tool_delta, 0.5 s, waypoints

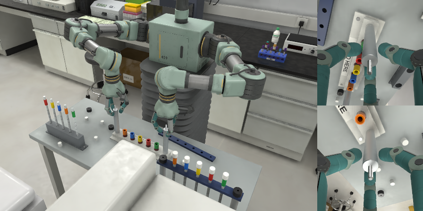R -182 679 941, 0 100 0, -100 0 -3, 28, tips 0 -22 147, 19 11 147, -19 11 147. L 37 680 808, 0 100 0, 30 0 -95, 27, tips 0 21 146, 19 -11 147, -19 -11 147. Base. Camera 831, 1 57 82, 100 -1 0

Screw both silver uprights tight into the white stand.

R500501500500500358499t500500499i500500500m500500500 L500500500500500413499t500499500i501501500m500500500 B500500500
